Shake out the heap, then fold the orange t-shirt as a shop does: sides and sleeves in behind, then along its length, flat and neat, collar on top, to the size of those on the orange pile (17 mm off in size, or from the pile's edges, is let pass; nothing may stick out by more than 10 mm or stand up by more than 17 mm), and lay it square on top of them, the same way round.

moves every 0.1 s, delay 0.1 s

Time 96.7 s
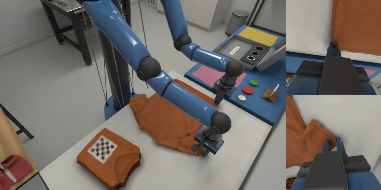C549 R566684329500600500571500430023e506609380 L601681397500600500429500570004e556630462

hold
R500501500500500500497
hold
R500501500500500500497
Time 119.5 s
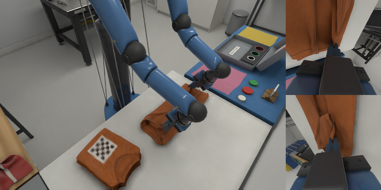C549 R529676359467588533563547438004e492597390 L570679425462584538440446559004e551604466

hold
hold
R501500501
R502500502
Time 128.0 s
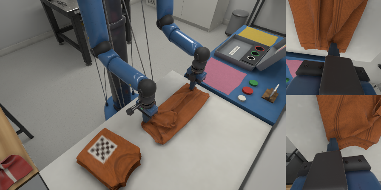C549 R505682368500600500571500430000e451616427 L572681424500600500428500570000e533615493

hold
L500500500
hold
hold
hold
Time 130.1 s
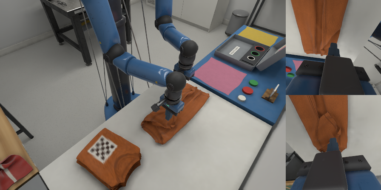C549 R531668362500600500571500430000e469613413 L552667414501600500428500570000e530615491

hold
R500503500 L499503500
R501508500 L499508499
R502513499 L499514499
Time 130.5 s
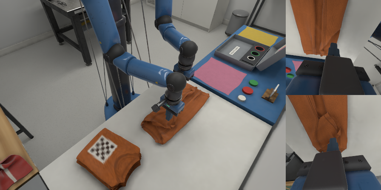C549 R531669362500600500571500430000e469613412 L552668414500600500428500570000e530615491

R502515499 L498517499
R503516498 L498518499
R504516498 L499518499
R504515498 L499518500
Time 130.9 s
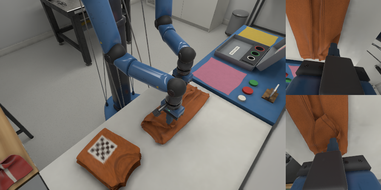C549 R533676362500600500571500430000e470613412 L551676414500600500428500570000e530615491

R505514497 L499517500
R504510497 L499513500
R502506498 L499508500
hold
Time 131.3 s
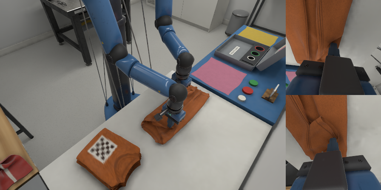C549 R534681361500600500571500430000e472612410 L551682414500600500428500570000e530615490

R500500500
hold
L500500500
hold
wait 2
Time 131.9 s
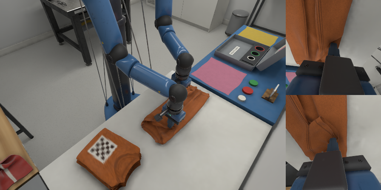C549 R534681360500600500571500430000e472612410 L551683414500600500428500570000e530615490

L501500499
hold
hold
hold
R500495500500500500540 L500494500500500500540
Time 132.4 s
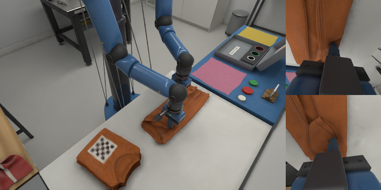C549 R534681360500600500571500430000e472612410 L551683413500600500428500570000e530615490

R500489500500500500540 L500488500500500500540
R500483500500500500540 L499481501500500500540
R500479501500501500540 L500476501500501500540
R500478503501503499540 L502475501500503500540
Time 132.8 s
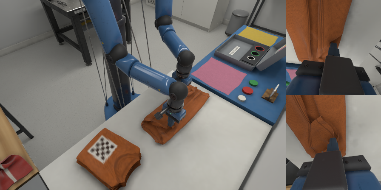C549 R535677360500600500571500430000e472612410 L551678413500600500428500570000e530615491

R500479506501505498531 L506477502500505500529
R500483510501507497500 L512481504500507500500
R500486515502507496500 L517484505501507500500
R500488518502507497500 L520485506501507500500
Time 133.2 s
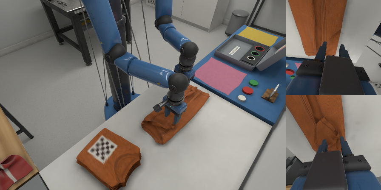C549 R535668363503600501566498425044e470613412 L554668414500600499434501575044e530615491

R500490518501506498500 L520487506500506500500
R501493514501504498500 L516491505500505500500
R500496509501503498500 L510495503
L504498501
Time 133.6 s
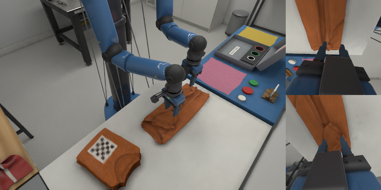C549 R535663370508600502559497419044e466614416 L562662417500600500441500581044e532615490

R500500501
L500500500
hold
hold
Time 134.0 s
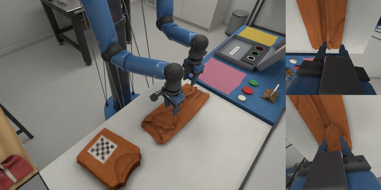C549 R535663371509600503558497418044e465614416 L563662417500600500441500581044e532615490

R502499501500498500500 L500499502499497500500
R506499502499495501500 L501499503497493500500
R510498503499492501500 L502499505496489500500
R512498504499490501500 L502499506495485500500
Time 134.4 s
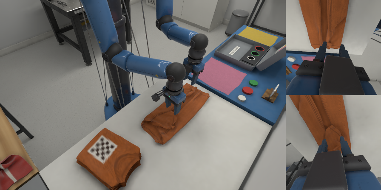C549 R536663372508600502562497422044e466614416 L563662418500600497436502577044e532615492

R513497505499490501500 L502499507494483500500
R513498506500490501500 L502498506494483500500
R513497505500490501500 L502498506495484500500
R513498506499490501500 L502499506495485500500
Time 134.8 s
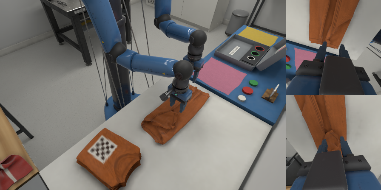C549 R542662374506600503574498432044e471613414 L564661421502599489418508557044e529616498

R513498506499489500500 L503499505494484500500
R513498506499489500500 L502499506494483500500
R513498507499490501500 L502498505494484500500
R513498507499490501500 L503498505495484500500
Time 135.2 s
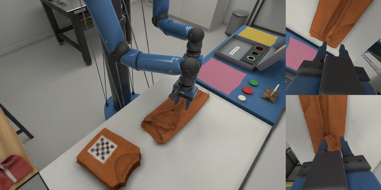C549 R548661377504600502584497445044e475612414 L565661423506598481407512534044e526616504

R513498507500489501500 L503499505495483500500
R513498507500489501500 L502499505494483499500
R513498508499490501500 L502499505494484499500
R513499508499490501500 L503498504495485500500
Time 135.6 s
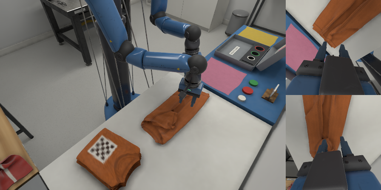C549 R554661380502600502592499460044e480610413 L566660426512596475401514508044e523616510

R513499508499490500500 L503499504495485500500
R513499508500490500500 L502499504494484500500
R513499508500489501500 L502499504494483500500
R514499508499489501500 L502499503494484500500
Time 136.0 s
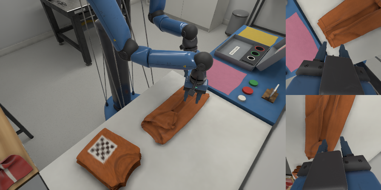C549 R560660384501600501597499475044e484608413 L568660427518594471402514483044e521615514

R515499510499487501500 L502499503495487501500
R516499512499485501500 L502499503495489502500
R516500513500484502500 L502499504495491502500
R517500514500483502500 L501499504496492502500
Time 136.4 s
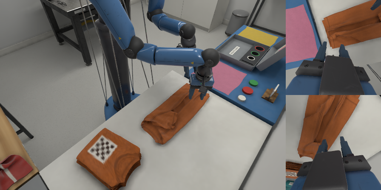C549 R566660388499600499600501493044e490606413 L568659428523592468407511465044e519614518

R517500515499483502500 L501499503496492502500
R517500515499483502500 L502500503495491502500
R517499515500483501500 L502500503495491502500
R516499516500483501500 L501499503496492502500
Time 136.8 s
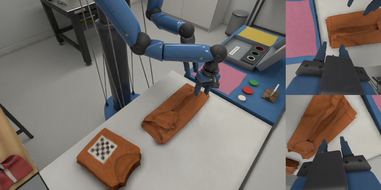C549 R574660395496600498597505522044e498602415 L569659430524590464413504450044e517614521

R516500517499483502500 L501499503496492502500
R517499518499483502500 L502499502495491502500
R517499518500483501500 L501499502495491502500
R517500518500483501500 L501499502496492502500
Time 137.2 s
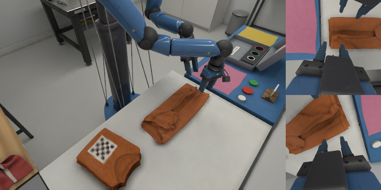C549 R582660403494600496588508547044e505597417 L570659431527588461421497439044e516613523

R517500519499483502500 L501500501496492502500
R516500518499484502500 L501500501495492502500
R512500514500488501500 L500500501497494501500
R507499509500492500500 L500499500498496501500
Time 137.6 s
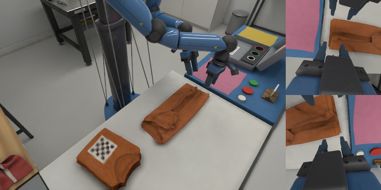C549 R589661411492599493573511567044e514591421 L570659432529587459429491431044e514613525

R503499504
hold
hold
hold
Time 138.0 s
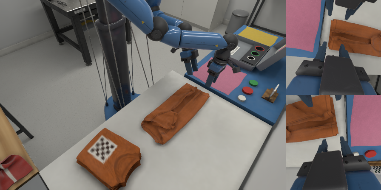C549 R590660412493599492570510571044e515589422 L570659432529586459430490429044e514612526

R500501500 L500501500
R500505500e501504500 L500505500e500505500
R500512500e501513500 L500513500e500513500
R500520500e500519500 L500520500e500519500
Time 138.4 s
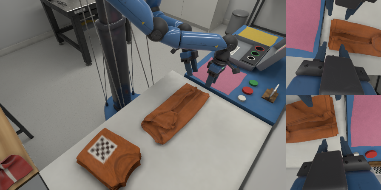C549 R590662412493599493570510571044e515590422 L570661432529586459430490429044e514613525

R500523500e501520500 L500522500e500521501
R500520500e501520500 L500520500e500520501
R500515500e499520500 L500515500e500519500
R500507500e500512500 L500507500e500511500
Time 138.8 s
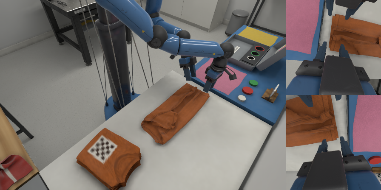C549 R590672412493599493570510571044e516598422 L570670432529586459430490429044e514622526

hold
hold
hold
hold
R500504500 L500504500
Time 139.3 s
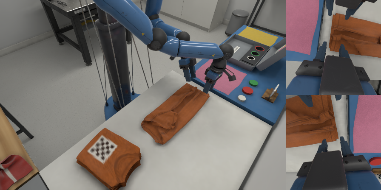C549 R590673412493599493570510571044e515601422 L570671432529586459430490429044e514625525

R499509500 L499508499
R499513499 L499513498
R499516499 L499516498
R500517499 L499517498
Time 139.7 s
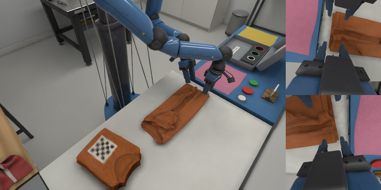C549 R590676412493599493570511571044e516601422 L570674431529586459430490429044e515625525

R500517499 L499517498
R500513499 L499513498
R500508500 L499508499
R500503500500499500500
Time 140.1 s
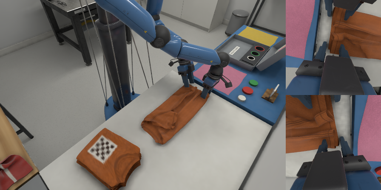C549 R589684412493599493570511571044e519597422 L570682430529586459430490429044e515625525

hold
hold
hold
R499501500500500500497 L500500500500500500497
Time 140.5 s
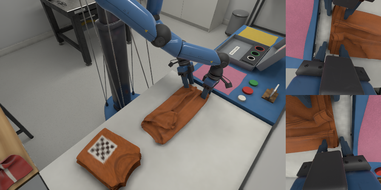C549 R590684412493599493570510571044e520597421 L570682430529586459430490429044e515625525

hold
hold
hold
R500501501500500500497 L500500500500500500497
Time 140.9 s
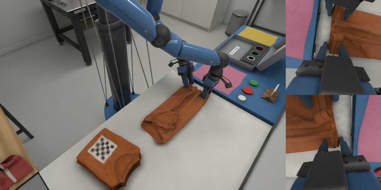C549 R590684412493599493570510571041e519597421 L570682430529586459430490429041e515625525

hold
R500501500500500500497 L500500500500500500497
hold
R500501500500500500497 L501500500500500500497
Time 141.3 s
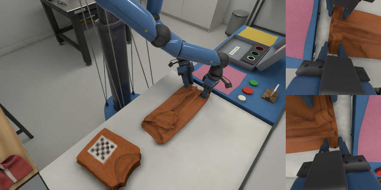C549 R590684412493599493570510571035e520597421 L570682430529586459430490429035e515625525

hold
R500500500500500500497 L500500500500500500497
hold
R500501501500500500497 L500500500500500500497
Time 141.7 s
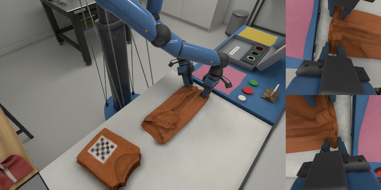C549 R590684412493599492570511571029e520597421 L570682430529586459430490429029e515625525

hold
R500501500500500500497 L500500500500500500497
hold
R500501500501500500497 L500500500500500500497
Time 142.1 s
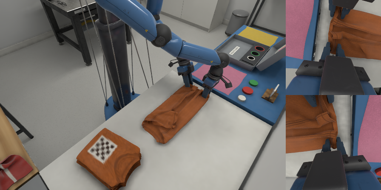C549 R590684412492599492570511571024e520596422 L570682430529586459430489429023e515625525

hold
R500501500500500500497 L500500500500500500497
hold
R500501501500500500497 L501500500500500500497
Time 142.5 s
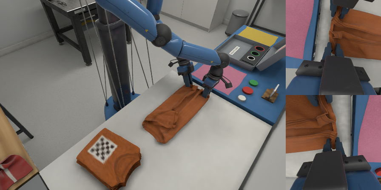C549 R590684412492599493570511571018e520596421 L570682430529586458430489429017e515625525

hold
R500501500500500500497 L500501500500500500497
hold
R500501500501500499497 L500500500500500500497
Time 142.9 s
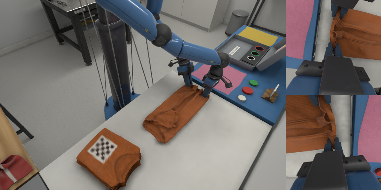C549 R590684412492599492570511571013e520596422 L570682430529586458430489429011e515625525

hold
R500501500500500500497 L500500500500500500497
hold
hold
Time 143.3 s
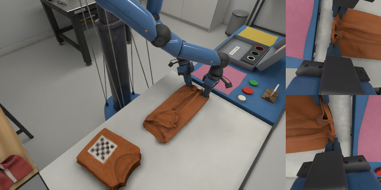C549 R590684412493599493570510571008e520597421 L570682430529586458430489429005e515625525

hold
R499501500
R499501499 L500501499501500500508
R498501499 L499500499
R498501499 L499500499500500500500
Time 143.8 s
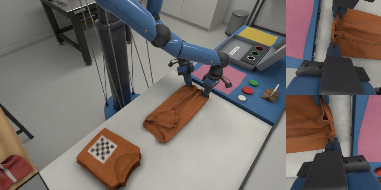C549 R590684412493599493570511571008e519597421 L570682430529586458430489429005e515625525

R498501498 L499500498
R498501498 L499500498
R498501498 L499500499
L499500499
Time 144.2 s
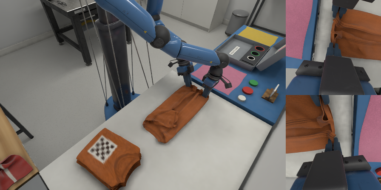C549 R589684411493599493570510571008e518598421 L569682430529586459430490429005e516625525

R498501499 L498500498
R498501498
R498501498 L499500499
R498501498 L499500498
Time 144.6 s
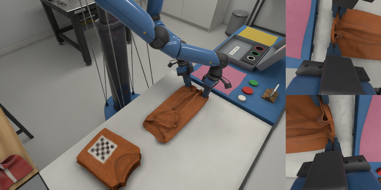C549 R589684411493599493570510571008e518599421 L569682429529586459430490429005e516625525

R498501499 L498500498
R498501499
R498500499 L499500499
R498500498 L499500499
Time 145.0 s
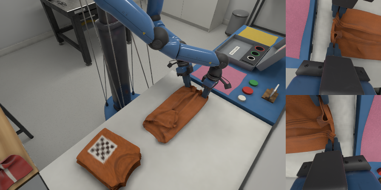C549 R588684410493599493570510571008e517600421 L568682428529586459430490429005e517625525

R498501498 L499499499
L499499498
R498500499 L499500498
L499500499
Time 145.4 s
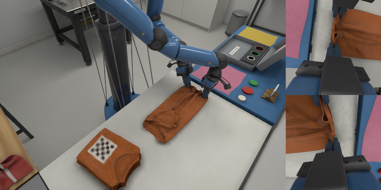C549 R588684409493599493570510571008e516600421 L568682428529586459430490429005e517625524

R499500499 L499500499
R499500499
hold
hold
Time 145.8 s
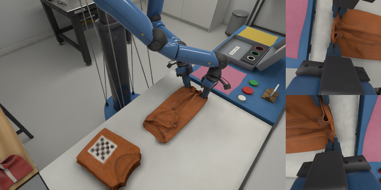C549 R587684409493599493570510571008e515601421 L567682427529586459430490429005e517625524

hold
L500500500500500500490
L500499500
R500496500 L500496500500500499500
R500491500501500499500 L499492500
R498486499 L499487499500500498500
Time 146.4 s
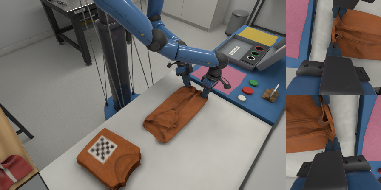C549 R587682409493599493570510571007e515602421 L567681427530586459430490429004e517625525

R498482498501500499500 L499483498
R497481497501500499500 L498482499500499498500
R497481496501500499500 L498482498500499497500
R496482496502500498500 L497482497500500496500
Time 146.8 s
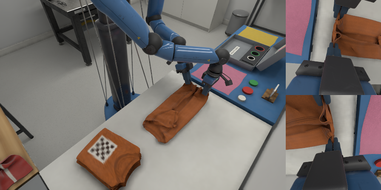C549 R586675408495600494570508571007e511605420 L567674427533585459430492429004e518625525

R496482496502500497500 L497482496500500495500
R495483495502500497500 L495483495500500495500
R494483494502500497500 L494483494500500495500
R493484494501500497500 L494483493500500496500
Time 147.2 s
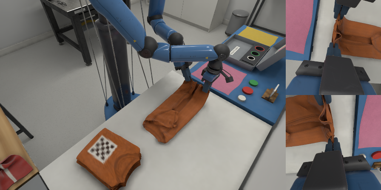C549 R584667406499600498570502572007e506609419 L565666425539582459430497429004e520625526

R493484493501500498500 L493483493500500496500
R493484493502500498500 L492484493501500496500
R493485493501500498500 L492485493500500496500
R494489495501500498500 L494489494500500497500
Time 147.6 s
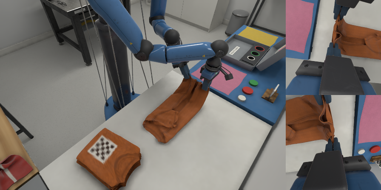C549 R581660403503600499570498572007e501612418 L562659422543580459430501429004e523626524

R497493497 L497493496500500498500
R499497498 L499496499
hold
hold
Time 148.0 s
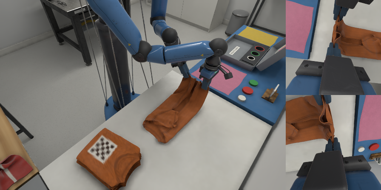C549 R580657401505600500570496572007e500613417 L560656420546579459430503429004e524626522

hold
hold
B500495500
B500485500
B500473500
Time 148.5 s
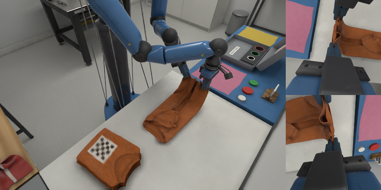C549 R580657401505600500570497571007e499613416 L560656421546579459430503429004e524626522

B500463500
B500455500
R497499498 B500448500
B500444500
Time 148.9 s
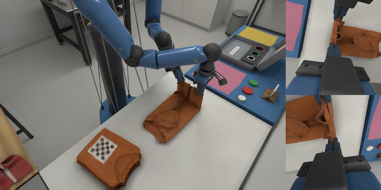C549 R569657390505600500570497572007e489613405 L549656409546579459430503429004e513626511

B500443500
L500500500 B500444500
B500446500
B500450500
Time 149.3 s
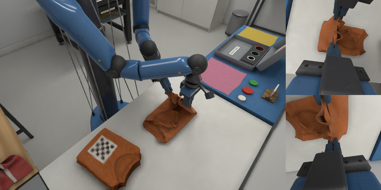C549 R551657372505600500570496571007e471613388 L531656391546579459430503429004e496626493

B500457499
B500466499
B500476500
B500487501
